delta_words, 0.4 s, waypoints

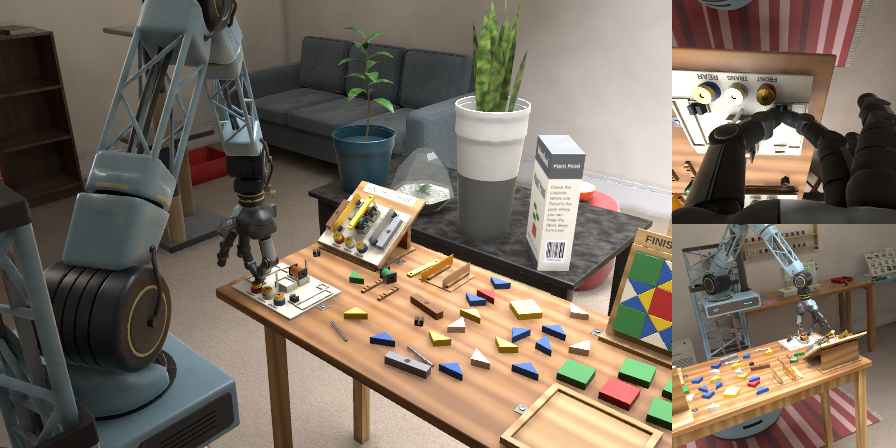R -201 711 1310, 0 100 1, -71 -1 71, 0, tips 0 -13 175, 30 103 173, 0 5 175, -30 105 172. Base. Camera 754, -1 41 91, 100 2 0

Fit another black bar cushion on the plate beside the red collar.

R right 1 down 4 near 2 tipaway 0t500506499i500498501m500494499r500497501 B500500500
